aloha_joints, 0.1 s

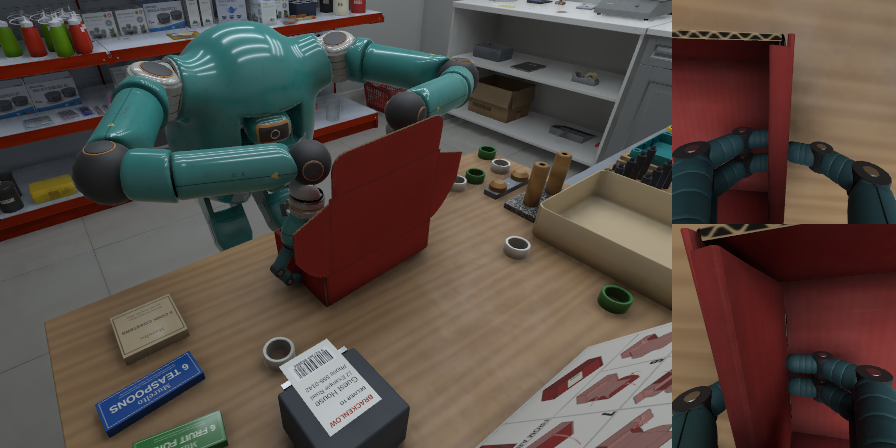R joints 102 56 -70 102 83 -95 -22, 513 -149 803, 2 -13 -99, -2 99 -13, 6, tips 0 -13 128, 12 10 128, -12 10 129. L joints 104 52 -66 101 87 -94 -17, 504 90 834, 0 0 -100, -2 100 0, 5, tips 0 10 128, 12 -12 130, -12 -12 130. Torso joints 367. Base. Camera 1023 -424 1335, -67 47 -58, 58 82 -2
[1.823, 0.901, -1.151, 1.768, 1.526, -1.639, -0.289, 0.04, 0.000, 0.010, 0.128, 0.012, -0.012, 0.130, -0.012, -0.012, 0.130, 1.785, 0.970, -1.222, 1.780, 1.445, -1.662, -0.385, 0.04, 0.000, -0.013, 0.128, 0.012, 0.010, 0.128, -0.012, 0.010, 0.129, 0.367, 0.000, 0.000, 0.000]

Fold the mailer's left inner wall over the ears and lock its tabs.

[1.825, 0.897, -1.150, 1.760, 1.527, -1.638, -0.294, 0.00, 0.000, -0.002, 0.120, 0.012, -0.005, 0.126, -0.012, -0.005, 0.125, 1.779, 0.948, -1.247, 1.762, 1.424, -1.666, -0.379, 0.00, 0.000, -0.003, 0.124, 0.012, 0.005, 0.127, -0.012, 0.004, 0.126, 0.367, 0.000, 0.000, 0.001]
